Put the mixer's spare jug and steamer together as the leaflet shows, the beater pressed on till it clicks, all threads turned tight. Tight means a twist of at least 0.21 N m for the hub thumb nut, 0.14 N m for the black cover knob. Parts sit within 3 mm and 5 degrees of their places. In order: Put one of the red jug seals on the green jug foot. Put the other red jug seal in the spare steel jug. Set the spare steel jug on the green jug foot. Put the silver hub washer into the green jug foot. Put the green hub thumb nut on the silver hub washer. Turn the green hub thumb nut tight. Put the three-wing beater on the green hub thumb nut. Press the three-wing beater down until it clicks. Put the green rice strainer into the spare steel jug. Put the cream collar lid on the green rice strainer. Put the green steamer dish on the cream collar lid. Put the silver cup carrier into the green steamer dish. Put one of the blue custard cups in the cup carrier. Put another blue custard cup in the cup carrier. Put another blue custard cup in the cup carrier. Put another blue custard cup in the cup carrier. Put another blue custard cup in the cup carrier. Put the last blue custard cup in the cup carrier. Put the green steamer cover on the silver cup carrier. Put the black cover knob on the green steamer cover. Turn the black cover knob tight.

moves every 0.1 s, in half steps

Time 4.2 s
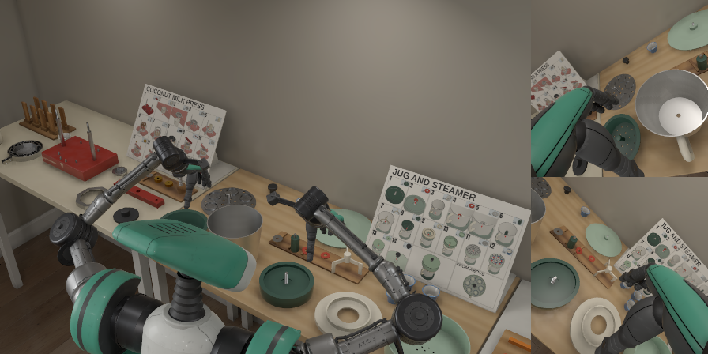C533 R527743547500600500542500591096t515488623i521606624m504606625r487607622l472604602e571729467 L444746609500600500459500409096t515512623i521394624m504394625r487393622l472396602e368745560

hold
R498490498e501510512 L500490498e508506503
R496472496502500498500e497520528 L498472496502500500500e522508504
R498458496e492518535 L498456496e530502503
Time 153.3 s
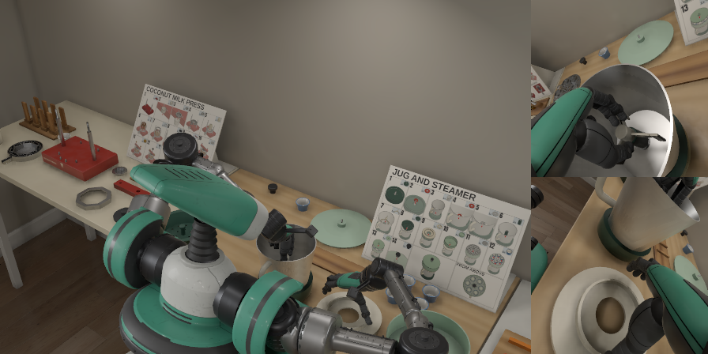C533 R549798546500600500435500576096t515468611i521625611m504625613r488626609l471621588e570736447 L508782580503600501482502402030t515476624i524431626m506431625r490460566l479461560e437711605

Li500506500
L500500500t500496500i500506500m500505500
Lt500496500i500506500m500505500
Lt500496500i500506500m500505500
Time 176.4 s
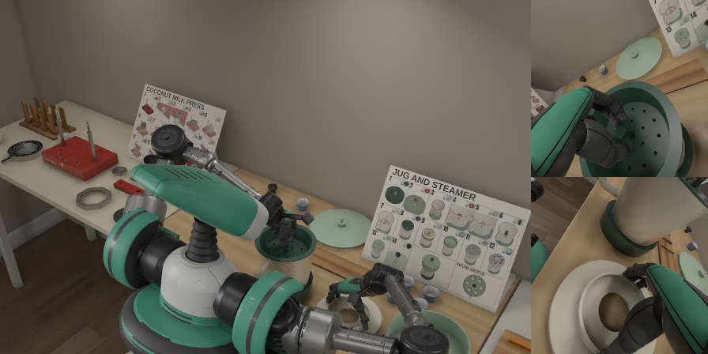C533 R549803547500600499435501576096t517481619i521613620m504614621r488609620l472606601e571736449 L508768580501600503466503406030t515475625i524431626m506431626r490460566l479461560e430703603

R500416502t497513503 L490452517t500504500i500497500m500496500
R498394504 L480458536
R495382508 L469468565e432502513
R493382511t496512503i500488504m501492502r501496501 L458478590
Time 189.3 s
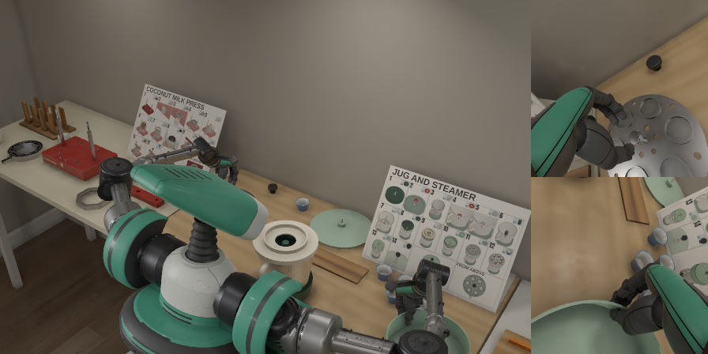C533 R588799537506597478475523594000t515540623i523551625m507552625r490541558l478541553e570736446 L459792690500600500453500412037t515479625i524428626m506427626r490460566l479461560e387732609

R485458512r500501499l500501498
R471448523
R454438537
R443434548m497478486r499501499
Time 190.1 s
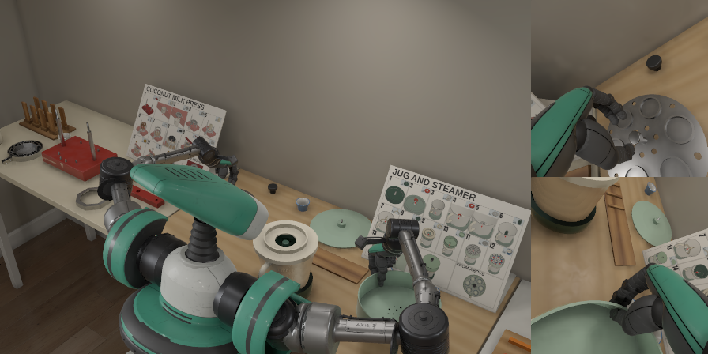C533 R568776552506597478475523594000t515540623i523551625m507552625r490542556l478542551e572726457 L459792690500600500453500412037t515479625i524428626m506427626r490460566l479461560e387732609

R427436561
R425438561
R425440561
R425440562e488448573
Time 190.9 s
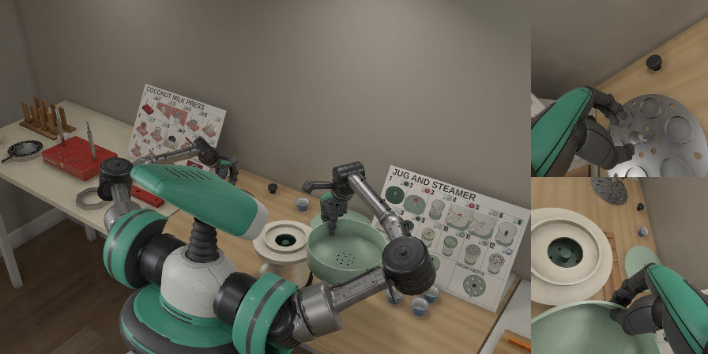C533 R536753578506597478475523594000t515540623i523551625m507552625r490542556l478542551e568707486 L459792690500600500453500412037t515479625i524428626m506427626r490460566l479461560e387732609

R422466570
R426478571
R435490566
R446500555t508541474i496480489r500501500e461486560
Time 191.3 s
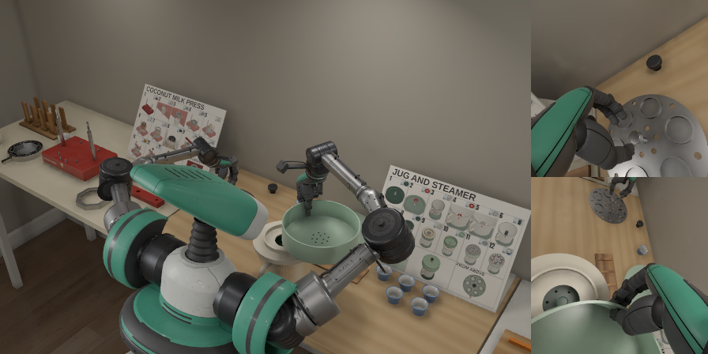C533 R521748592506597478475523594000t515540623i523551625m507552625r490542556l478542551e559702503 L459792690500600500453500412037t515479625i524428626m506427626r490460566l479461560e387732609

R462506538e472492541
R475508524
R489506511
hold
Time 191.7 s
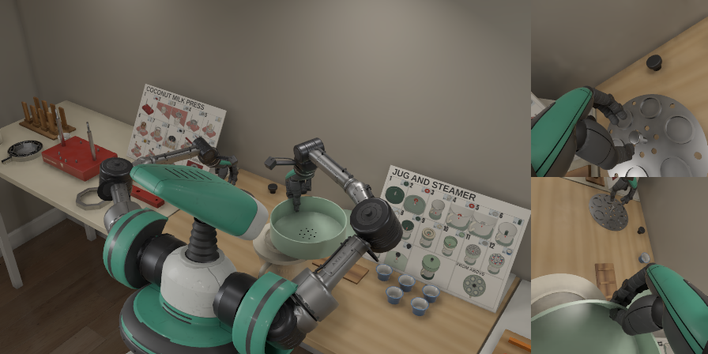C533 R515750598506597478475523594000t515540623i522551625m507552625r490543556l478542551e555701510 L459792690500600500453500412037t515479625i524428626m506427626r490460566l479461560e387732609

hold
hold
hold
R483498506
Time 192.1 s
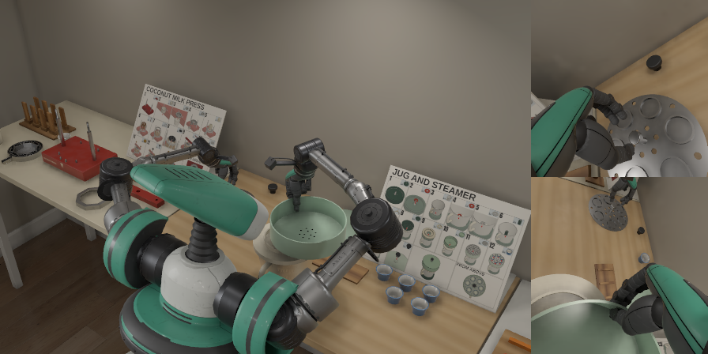C533 R515750598506597478475522594000t515540623i522551625m507552625r490543556l478542551e555701510 L459792690501600500453500412037t515479625i524428626m506427626r490460566l479461560e387732609

R464498514496500498500
R445498524
R437500528494500499500e457490542
R445506524496500500500
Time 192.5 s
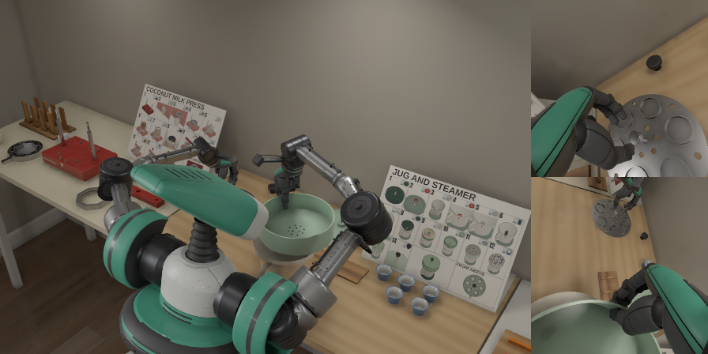C533 R505750602506597477475524594000t515540623i522551625m507552625r490543556l478542551e549700516 L459792690500600500453500412037t515479625i524428626m506427626r490460566l479461560e387732609

R462508516
R481506508
hold
hold
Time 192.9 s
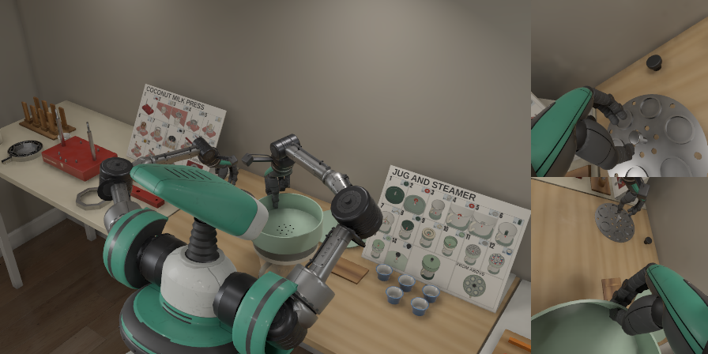C533 R500752605506597476475524594000t515540623i522551625m507552625r490543556l478542551e546700520 L459792690500600500453500412037t515479625i524428626m506427626r490460566l479461560e387732609

hold
Rt507541474i496481490
hold
hold
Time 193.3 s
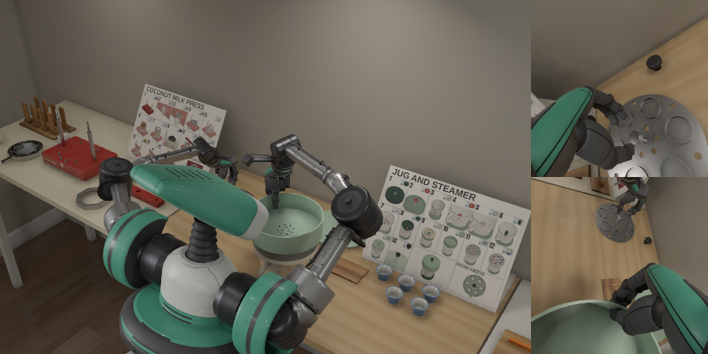C533 R500752605506597477475524594000t515540623i523551625m507552625r490543556l478542551e546700520 L459792690500600500453500412037t515479625i524428626m506427626r490460566l479461560e387732609

R498500498
R498506498
R500514498
R500518498
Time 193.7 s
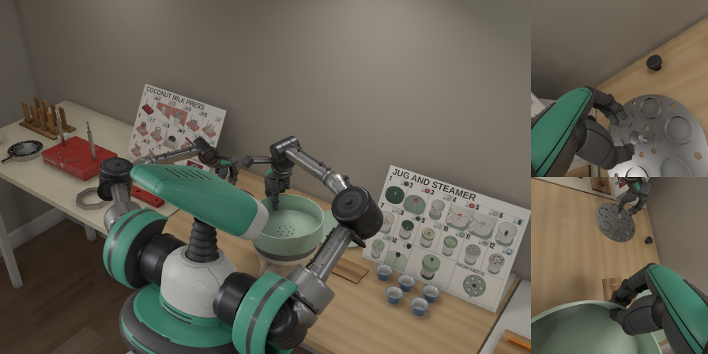C533 R500754605506597476475524594000t515540623i524551625m507552625r490543556l478542551e546701520 L459792690501600500453500412037t515479625i524428626m506427626r490460566l479461560e387732609

R500518498
R500512498500500500500t503523490i498491496m498488493
Rt500501500i500499500m500499500
R498500500t500499500i500501500m501501500
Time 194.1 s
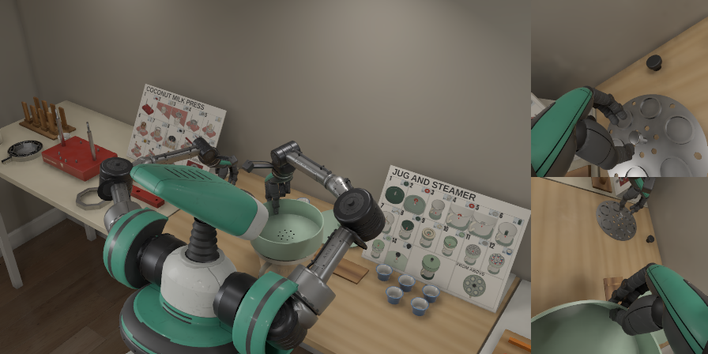C533 R500757604506597477475524594000t515539624i524552625m504552625r490543556l478542551e547702520 L459792690500600500453500412037t515479625i524428626m506427626r490460566l479461560e387732609

Rt500499500i499501500m503502500
Rt500499499i500502499m501503499
Rt500499499i500503500m500503500
Rt500492499i500509500m500509500r500498503l500499503
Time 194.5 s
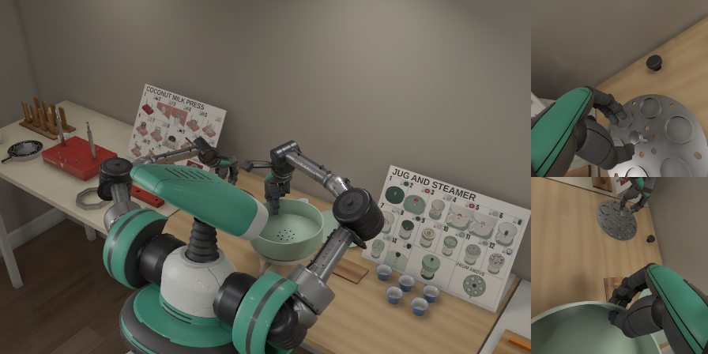C533 R500757605506597476475524594004t515536624i524554625m507555624r490543556l478542551e547702520 L459792690500600500453500412037t515479625i524428626m506427626r490460566l479461560e387732609

Rt500486500i500513501m500513501r500497504
Rt500490501i500511501r500499506l501498506
Rt500496501r500500504l500499503
Rr500500502l500500503
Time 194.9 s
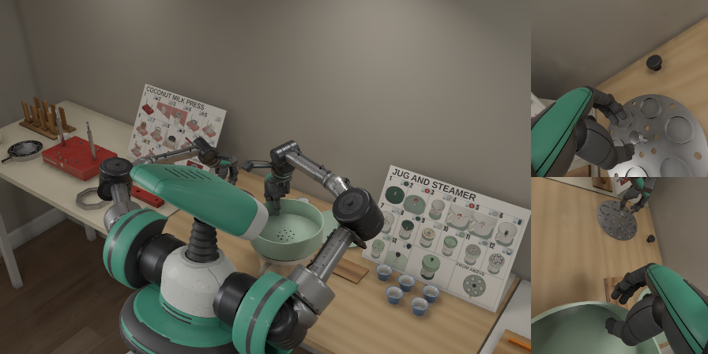C533 R500757605506597476475524594028t515524624i524567626m507568625r490541562l478540556e547702520 L459792690500600500453500412037t515479625i524428626m506427626r490460566l479461560e387732609

Rr500500502l500500502
Rr500500502
Rr500500502
Rr500500502l501500501
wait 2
Rl500499501 L501514492
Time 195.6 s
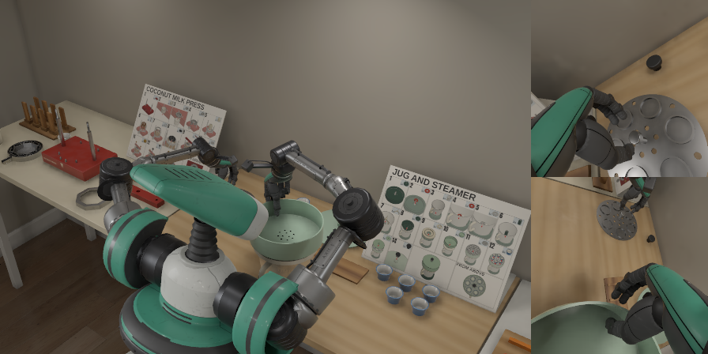C533 R500757605506597476475524594028t515525624i524568626m507568625r490541566l479540559e547702520 L459792690501600500453500412037t515479625i524428626m506427626r490460566l479461560e387732609

L501530486500502502500
L501536488
L500530496
L500518500
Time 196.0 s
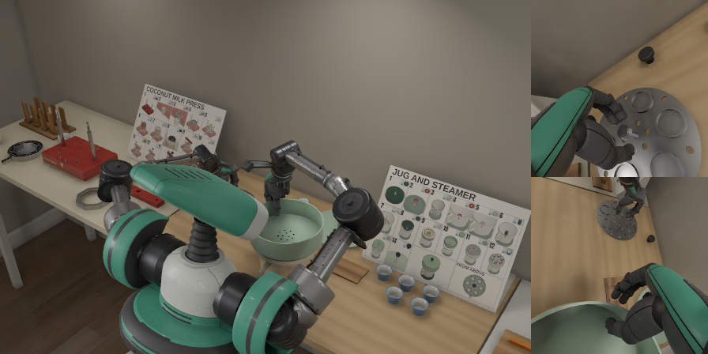C533 R500757605506597476475524594028t515525624i524568626m507568625r490541566l478539560e547702520 L459799688499600500452499412037t515479625i524428626m506427626r490460566l479461560e387734609

L500506500
hold
Lt500496500i500505500m500504500
Lt500493500i500508500m500506500
Li500508500m500506500
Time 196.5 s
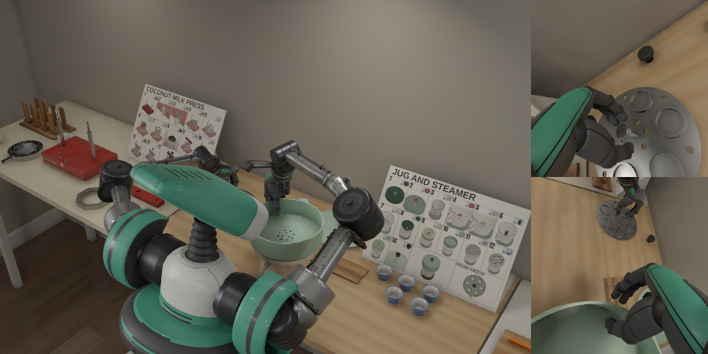C533 R500757605506597476475524594028t515525624i524568626m507568625r490541566l478539560e547702520 L459800688500600500452500412029t515476625i524432626m506431626r490460566l479461560e387734609

Lt500495500i500508500m500506500
Lt500495500i500508500m500506500
Lt500495500i500508499m500506500
Lt500500499i499503499m500506500
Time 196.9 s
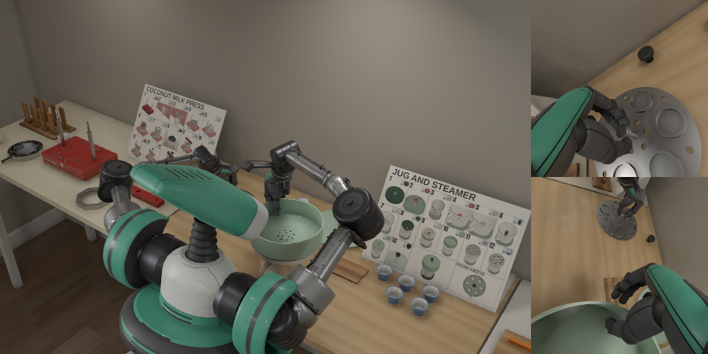C533 R500757605506597476475524594028t515525624i524568626m507568625r490541566l478539560e547702520 L459799688500600500452500412017t515471625i525440627m506438626r490460566l479461560e387734609

Lm500506500
Lt501490498i498507498m500503498r500500499l500500499
Lt502482496i499509498m500504497r500500497l500500497
Lt502480495i499509497m500505496l501500497
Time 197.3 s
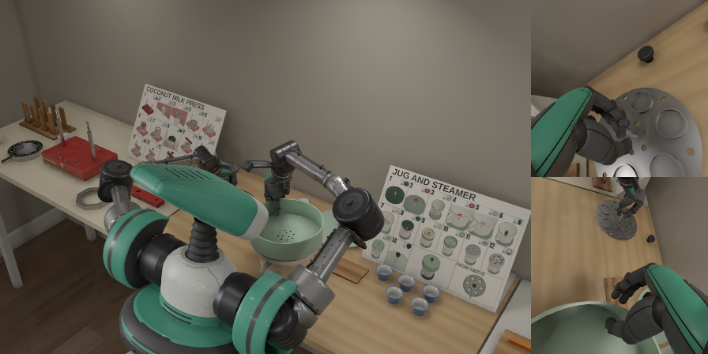C533 R500757605506597476475524594028t515525624i524568626m507568625r490541566l478539560e547702520 L459799688500600500452500412015t515471625i524442626m506441625r490460565l479461559e387734609

Lt502482495r500500497
Li498510496r500500497l501499497
hold
Lr500500497l500500498
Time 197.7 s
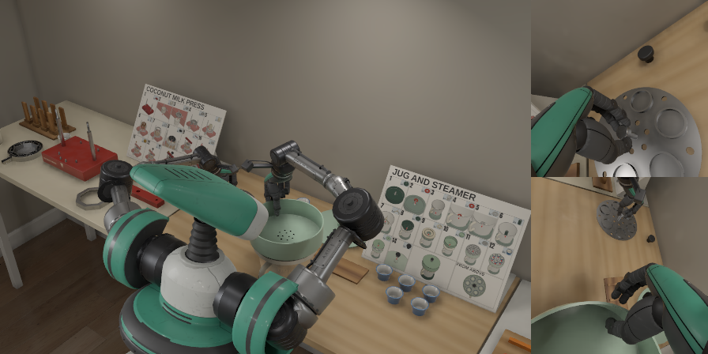C533 R500757605506597476475524594028t515525624i524568626m507568625r490541566l478539560e547702520 L459800688500600500452500412014t515470625i525442626m507441625r491460561l479460555e387734609

R500496498 L500494500i497509497r500500497l500500498
R500474498 L502476498e498486498
R500450500 L502450498r499499498l500499498
R500432500 L505418490t502481494i497511496m499507497
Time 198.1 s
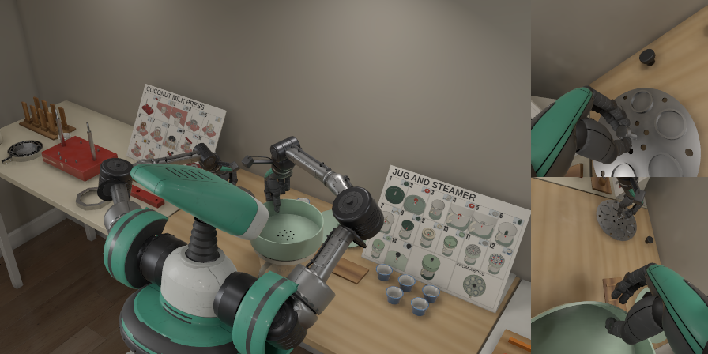C533 R500752605506597476475524594028t515525624i524568626m507568625r490541566l478539560e546701520 L459795688500600500452500412014t514469625i524441626m507440625r490460558l479460553e387732609

R504430498e487478493 L504398482t503479493i497512496m499509497r500499498
R522444498 L509388471t503477492i497513495m499510496r500499499l500499499
R548466499 L514390461t503478492
R580488500 L521400450i498514495r500499499
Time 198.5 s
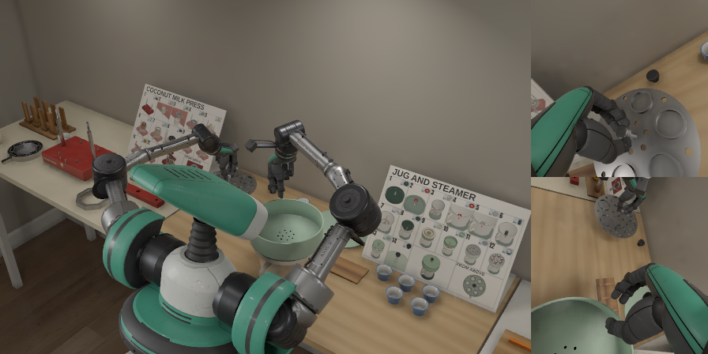C533 R504741605506597476475524594028t515525624i524568626m507568625r490541566l478539560e545698518 L461774683500600500453500412013t514469624i524441626m505441625r490458557l478459551e384727607

R602500501 L526406440r500499499e495470491
R613512498 L527412430e495470491
R611522494 L528416423e499468492
R608538489 L531426417
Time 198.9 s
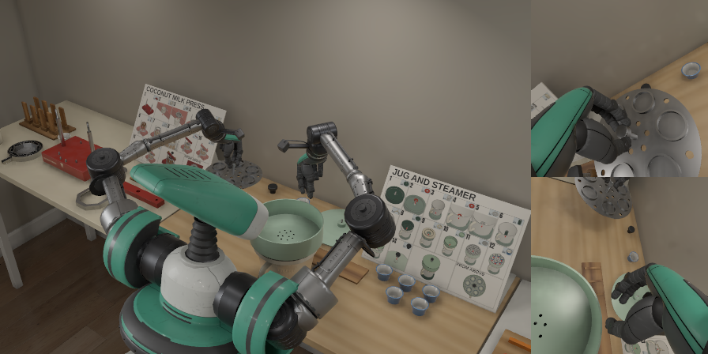C533 R526742605506597476475524594028t515525624i524568626m507568625r490541566l478539560e553703514 L467756669500600500453500412012t514468624i526442626m505441625r490458556l478458551e382722605

R602550485e540532468 L533432413
R597560480506500501500e543530458 L537436411
R591566473512500501500 L538440407
R586574469516500504500 L538446403
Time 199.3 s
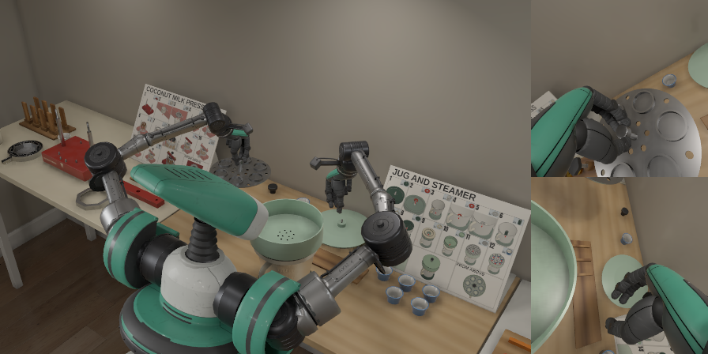C533 R547755602505598480475521595028t515525624i524568626m507568625r490541566l478539560e562710506 L474744652500600500453500412012t514468624i526442626m505441625r490458556l478458551e384717604

R582576468516502504500 L538448403
R576580468516502504500 L539456401e525460495
R574582468518500504500 L539462400498498502500
R572584465518500504500e526548440 L539470398
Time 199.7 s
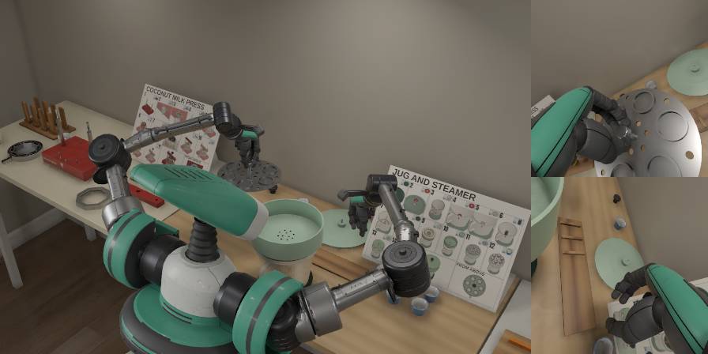C533 R563771596502600492475509596028t515525624i524568626m507568625r490541566l478539560e571721493 L482734632500600500453500412012t514468624i526442626m505441625r490458556l478458551e388709603

R572586465516500504500 L541476396
R570584469 L543484396
R565582473504500500500 L541492396
R550564479 L541498398
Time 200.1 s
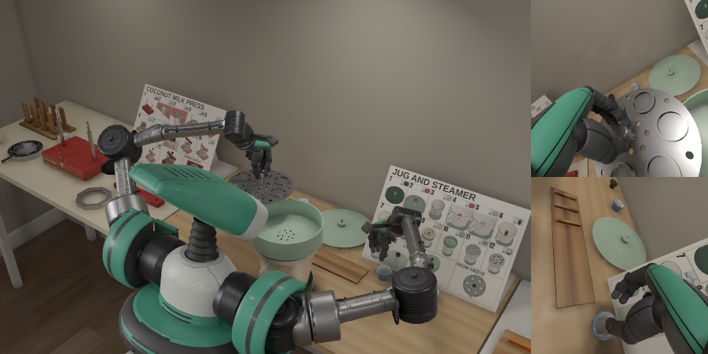C533 R577789590500600499475501597028t515525624i524568626m507568625r490541566l478539560e574731486 L491731610500600500454500411012t514468624i526442626m505441625r490458556l478458551e397702602

R534548485 L541502398500500500500e554460484
R515526492e502508498 L541504398e559458478
R504508496 L538506403e559464478
L530508425t504479492i496514494r499499500e550474483
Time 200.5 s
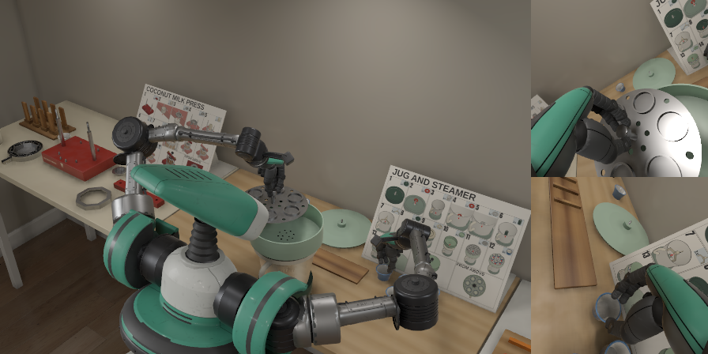C533 R582795588500600499475501597028t515525624i524568626m507568625r490541566l478539560e575734485 L500732590500600500454500411012t514468624i526442626m505441625r490458556l478458551e409694598

L520510448
L509506475
hold
hold
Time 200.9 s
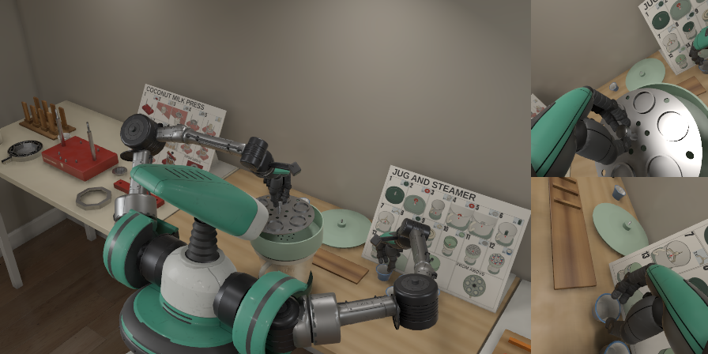C533 R582795589500600499475501597028t515525624i524568626m507568625r490541566l478539560e575734485 L503734583500600500454500411012t514469624i525442626m505441625r490457556l478458551e414692597

L498498500
Ri500501500
Rt500496501i500506501m499497498 L500498498
Rt499485502i497518502m498484486
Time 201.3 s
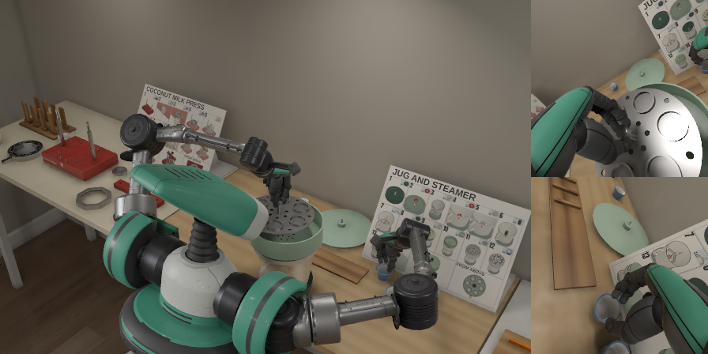C533 R582795589500600499475501597030t515524625i524570626m507567625r490541566l478539560e575734485 L503734583500600500454500411012t514469624i525442626m505441625r490457556l478458551e414692597

Rt500473501i495529500m499478470
Rt500470498i495529497m500482460
Rt500478496i494518496m501493467 Lt505478493
Rt500489497m501498484
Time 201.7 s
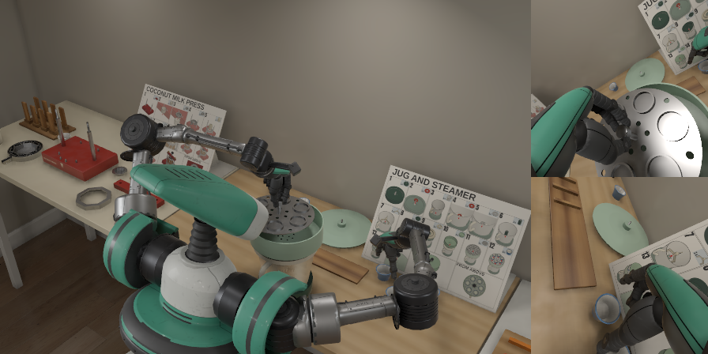C533 R582795589500600499475501597067t515492624i518604625m506544582r490541566l478539560e575734485 L503734583500600500454500411012t514469624i525442626m505441625r490457556l478458551e414692597

Rm501499494
Rm500500497
hold
hold
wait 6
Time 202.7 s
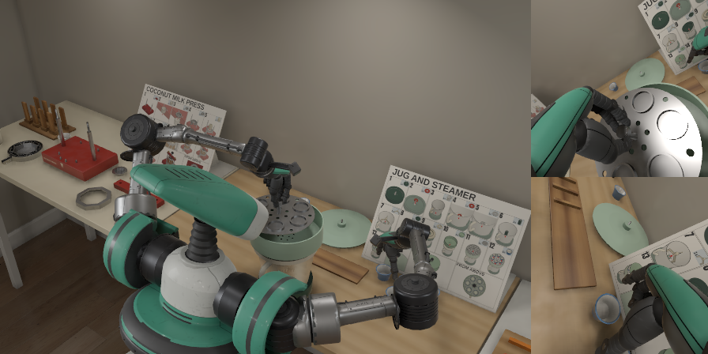C533 R582795589500600499475501597072t515488623i515604624m506544575r490541566l478539560e575734485 L503734583500600500454500411012t515469624i525442626m505441625r490457556l478458551e414692597

Rt500506502i500498501 L509498493502498500500
Rt500512501i500493501 L519502488504496498500
Rt500515501i500488501 L524506486504496498500
Rt500511500i500487500 L519512488
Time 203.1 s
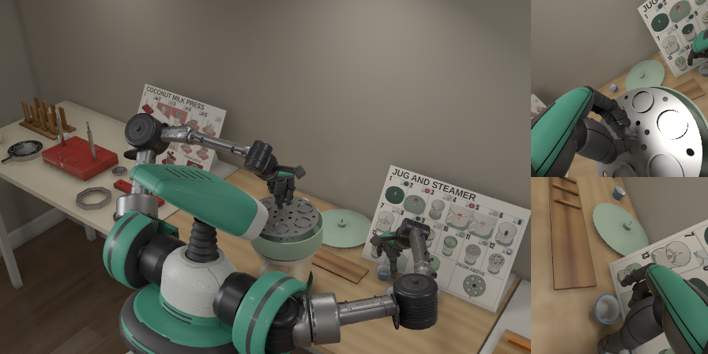C533 R582795589500600499475501597055t515500625i515596625m506544575r490541566l478539560e575734485 L506735581500600502455502411012t515469624i525442626m505441625r490457556l478458551e418690596

Rt500506500i500492500 L511524493502498500500
Rt500512500i500488500m500500498r500500499l501500499 L502534498
Rt500502500i500498500m500500499r500499500l501500500 L498542500i495515494
Rt501509500i501491500r500499500 L500544500e503508506
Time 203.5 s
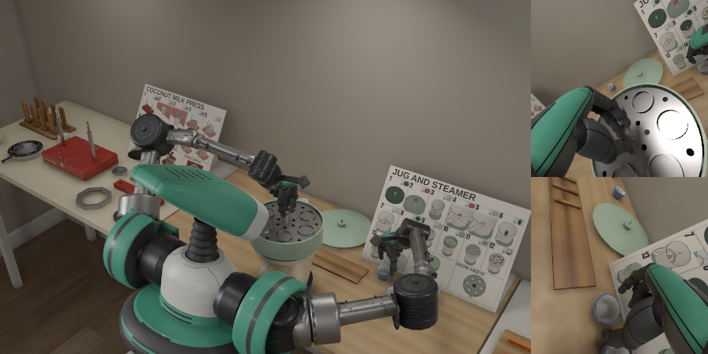C533 R582795589500600499475501597038t515510625i515583625m506544573r490540565l479539559e575734485 L508742580500600503456502410013t515469624i525442626m505441625r490457556l478458551e421692597

Rt500498500i500502500m500500501r500500501 L500542500e504506504
L500532500
L498516498
L498504498t503477492i498515494m501507496
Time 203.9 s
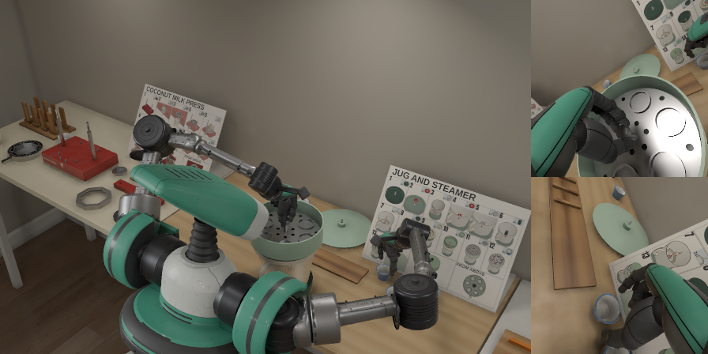C533 R582795589500600499475501597040t515509625i515585625m506544574r490540566l479539560e575734485 L508749580500600502456502410013t516469625i523442626m505442625r490457556l478458551e422693597

hold
hold
L500500500498510498500
L500504502496516496500
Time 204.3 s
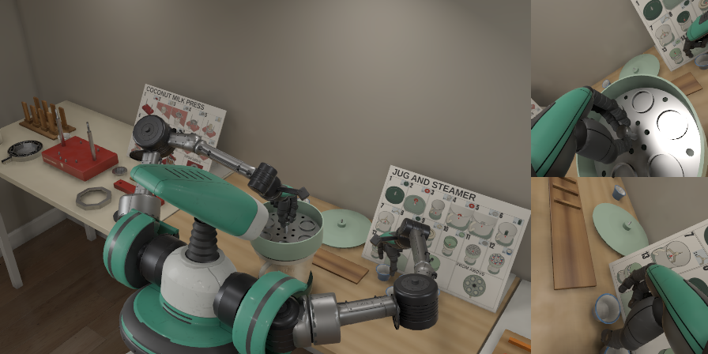C533 R582795589500600499475501597041t515509625i515585625m506544574r490540566l479539560e575734485 L508749580501600502454502411013t515469624i525442626m507441625r490457556l478458551e421693598

L498506502496512496500
L498510500t502483495i496511496m500506498
L500506498500502500500t501494499i499504499m500502499
Lt500501500i501500500m500499500
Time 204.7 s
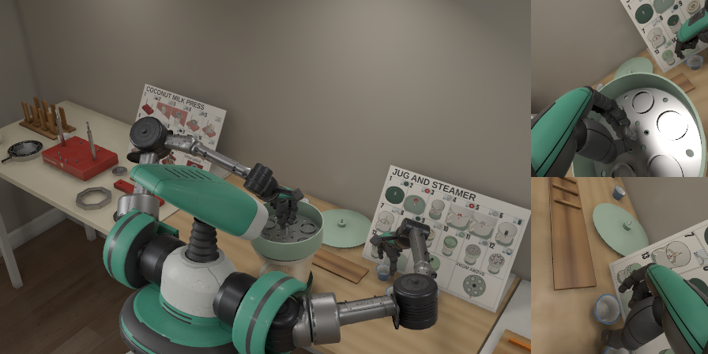C533 R582795589500600499475501597041t515509625i515585625m506544574r490540566l479539560e575734485 L508751580503600501449502414014t515470625i525442626m507441625r490457556l478458551e419695600

Lt500501500i501499500m500499500
Lt500501500i500498500m500498500
Lt500502500i499498500m500498500
Lt501505499i499493499m500494499r500501501l500501501
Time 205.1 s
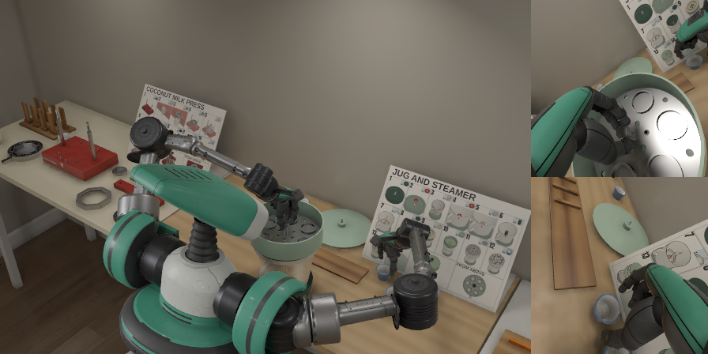C533 R582795589500600499475501597041t515509625i515585625m506544574r490540566l479539560e575734485 L508751580502600500449502414019t515472625i525439626m507437625r490457556l478458551e419695600

Lt501507499i499490499m500492499r500500503l500501504
Lt500503500i499492500m500494501r500501504l500501503
Li499497500m500497501r501503505l501501505
Lr501502504l501501504
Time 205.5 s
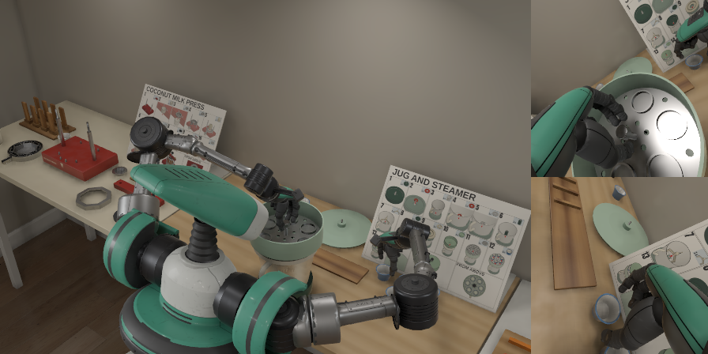C533 R582795589500600499475501597041t515509625i515585625m506544574r490540566l479539560e575734485 L508751580502600501449502414032t515477624i524431626m507430626r490460562l478460556e419695600

Lt500499500r500502503l501501504
Lr500500502l500500502
Lr500500502
Ll500500501
Lr500500502
L500498500500500502500
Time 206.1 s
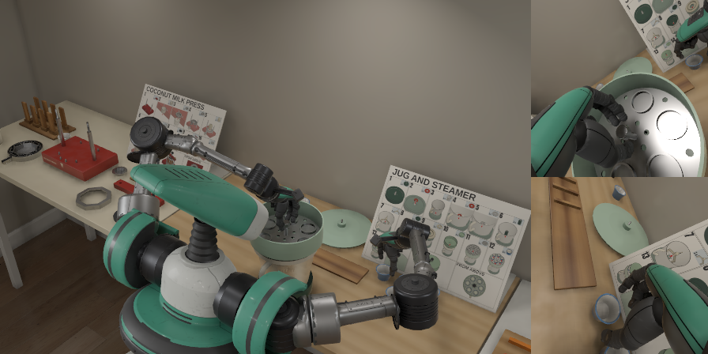C533 R582795589500600499475501597041t515509625i515585625m506544574r490540566l479539560e575734485 L508751580502600501449502414031t515476624i524431625m507430625r490460566l478461560e419695600

L500498500500500504500t500497500i500503500m500503500
L500498498500500504500t500495500i500505500m500505500
Lt500495500i500505500m500505500
L500500500t500495500i500505500m500506500
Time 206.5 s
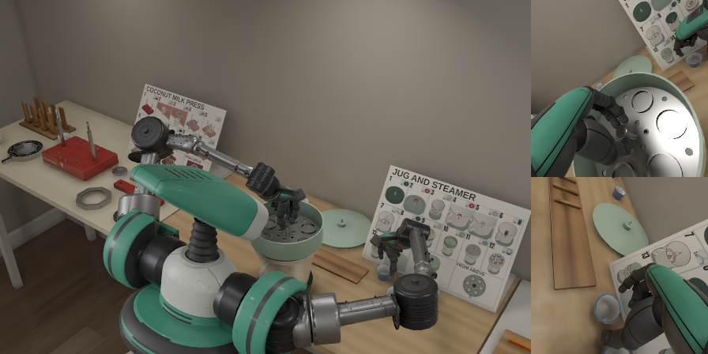C533 R582795589500600499475501597041t515509625i515585625m506544574r490540566l479539560e575734485 L508751580500600500449500414021t515471624i524436625m507435625r490460566l478461560e420695599

Lt500496500i500505500m500506500
Lt500501500i500505500m500506500
Lt500501500i500506500m500501500
Lt500494498i499502499m499503498
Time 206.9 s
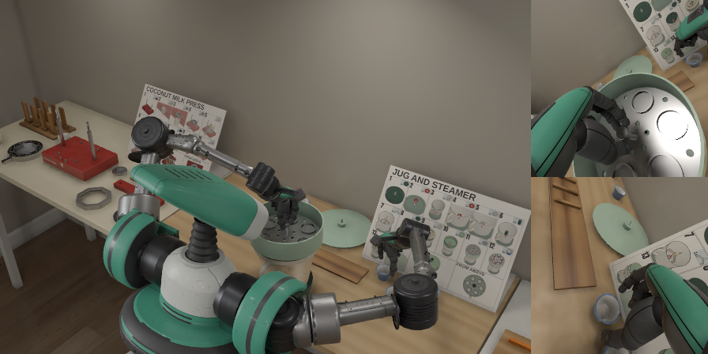C533 R582795589500600499475501597041t515509625i515585625m506544574r490540566l479539560e575734485 L508751580500600500449500414017t515472625i524441626m507439626r490460566l478461560e420695600

Lt501485496i499504498m499506497r500499498l501500498
Lt501481495i498505498m499508497r500500497
Lt501483495i499507498r500500497l501500497
L500492500r500500497
